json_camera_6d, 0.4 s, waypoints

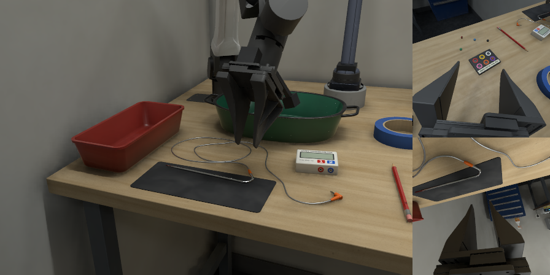R 67 2 650, -33 91 -25, 85 17 -50, 29. L 547 -49 595, -70 66 -27, -50 -18 85, 75. Camera 1132, -4 -92 -39
{"right": {"position": [0.067, 0.002, 0.650], "rotation": [0.419, 0.373, 0.828, 0.847, 0.166, -0.504], "gripper": 0.029}, "left": {"position": [0.547, -0.049, 0.595], "rotation": [-0.508, -0.731, -0.455, -0.498, -0.181, 0.848], "gripper": 0.075}}

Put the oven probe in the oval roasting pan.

{"right": {"position": [0.071, 0.009, 0.645], "rotation": [0.419, 0.371, 0.829, 0.848, 0.166, -0.503], "gripper": 0.029}, "left": {"position": [0.547, -0.049, 0.595], "rotation": [-0.508, -0.731, -0.455, -0.498, -0.181, 0.848], "gripper": 0.075}}
